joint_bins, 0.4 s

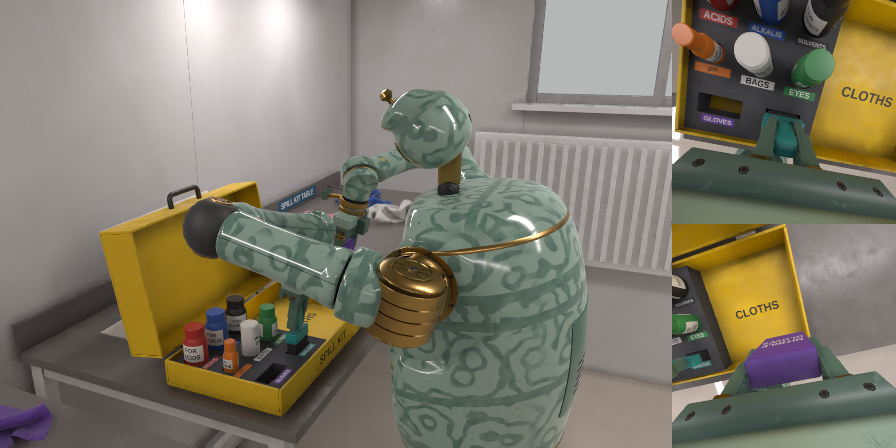R joints 135 63 -119 134 -115 91 -138, 405 -255 175, 21 1 -98, 0 -100 -1, 68. L joints 114 8 -106 112 113 -90 132, 403 -18 111, 21 1 -98, 3 -100 0, 21. Torso joints 288. Base. Camera -159 943 667, 42 -86 -30, -90 -43 -1

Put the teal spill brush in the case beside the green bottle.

128 128 128 128 128 128 128 131 124 127 125 127 123 130 128 19 128 128 128 128
